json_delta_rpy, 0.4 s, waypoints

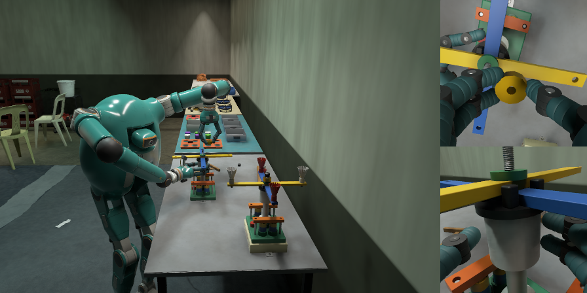R 392 136 945, 7 100 0, 100 -7 -1, 56, tips 0 -40 146, 12 34 147, -12 33 146. L 412 170 1067, 0 1 -100, 61 79 0, 19, tips 0 18 145, 12 -17 147, -12 -19 146. Base. Camera 1394 -1024 1506, -58 76 -29, 79 61 1

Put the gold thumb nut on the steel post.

{"right": {"position": {"x": -0.3, "y": -0.3, "z": 0.1}, "rotation": {"roll": -0.1, "pitch": -0.1, "yaw": 0.0}, "grip": 0.35, "thumb": {"thumb_x": 0.0, "thumb_y": 7.8, "thumb_z": 0.0}, "index": {"index_x": 0.0, "index_y": -7.6, "index_z": 0.0}, "middle": {"middle_x": 0.0, "middle_y": -2.4, "middle_z": 1.1}}, "left": {"position": {"x": -19.5, "y": -39.5, "z": -6.3}, "rotation": {"roll": -0.7, "pitch": 0.2, "yaw": -1.5}, "grip": 0.04, "thumb": {"thumb_x": 0.0, "thumb_y": -15.2, "thumb_z": -6.0}, "index": {"index_x": 0.0, "index_y": 11.3, "index_z": -4.0}, "middle": {"middle_x": 0.0, "middle_y": 13.9, "middle_z": -4.9}}, "base": {"forward": 0.3, "left": -0.2, "turn_left": 0.0}}
